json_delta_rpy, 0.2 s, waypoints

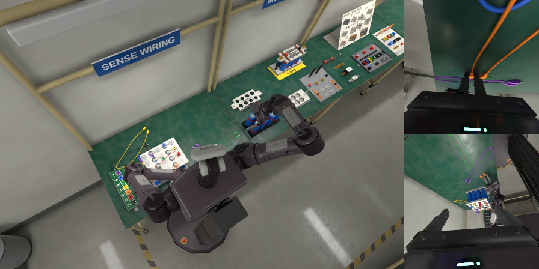R 267 -420 368, 23 63 -74, -94 34 0, 110. L 240 -174 18, 27 -64 -72, 92 38 0, 11. Base. Camera -115 204 1560, 33 -27 -91, -53 -85 7

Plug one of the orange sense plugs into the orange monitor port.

{"right": {"position": {"x": 0.1, "y": -0.1, "z": -0.1}}, "left": {"position": {"x": 11.8, "y": -13.7, "z": 22.3}, "rotation": {"roll": -0.4, "pitch": -0.4, "yaw": 0.0}, "grip": 0.00}, "base": {"forward": 0.1, "left": 0.0, "turn_left": 0.0}}
